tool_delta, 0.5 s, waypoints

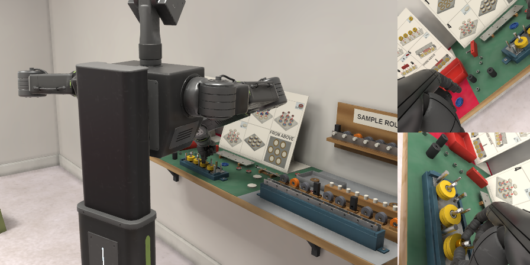R 29 599 1746, 15 99 -2, 15 -1 99, 4, tips 15 26 91, 15 49 92, 6 36 57, -8 35 51, -18 34 46. L -249 489 1872, 0 100 0, -78 0 -62, 60, tips 13 10 103, 13 -88 104, 6 -36 62, -8 -34 56, -18 -32 50. Base. Camera 640, 0 27 96, 100 -1 0

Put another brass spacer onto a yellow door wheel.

R499500494500500500503t500497500i500503500m500500500r500500500l500500500 L582468517500500500470t500480488i500520487m500500500r500500500l500500499 B500500500
